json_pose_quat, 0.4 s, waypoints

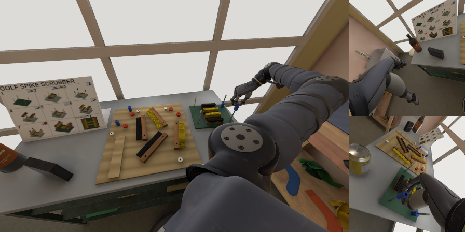R 137 -727 165, 0 0 -100, 73 68 0, 15, tips 15 32 124, 24 61 125, 7 61 125, -10 42 56, -21 41 51. L 401 303 462, 0 0 -100, -100 0 0, 96, tips 15 12 123, 21 -106 124, 4 -106 125, -13 -107 122, -28 -104 102. Base. Head -52 44. Camera 100 -65 603, 44 -57 -70, -79 -61 0
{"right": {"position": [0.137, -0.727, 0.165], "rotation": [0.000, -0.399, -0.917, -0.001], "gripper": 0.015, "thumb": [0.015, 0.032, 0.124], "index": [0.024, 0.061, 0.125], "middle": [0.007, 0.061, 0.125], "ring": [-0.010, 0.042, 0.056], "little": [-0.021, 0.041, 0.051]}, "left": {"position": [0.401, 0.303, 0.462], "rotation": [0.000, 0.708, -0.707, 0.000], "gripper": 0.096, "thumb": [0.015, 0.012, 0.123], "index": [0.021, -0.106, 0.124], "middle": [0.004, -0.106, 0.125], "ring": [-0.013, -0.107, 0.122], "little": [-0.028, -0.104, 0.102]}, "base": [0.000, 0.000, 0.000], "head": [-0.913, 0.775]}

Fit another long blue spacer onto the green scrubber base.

{"right": {"position": [0.137, -0.727, 0.125], "gripper": 0.000, "thumb": [0.016, 0.044, 0.120], "index": [0.023, 0.055, 0.123], "middle": [0.006, 0.055, 0.122], "ring": [-0.010, 0.041, 0.056], "little": [-0.021, 0.040, 0.052]}}
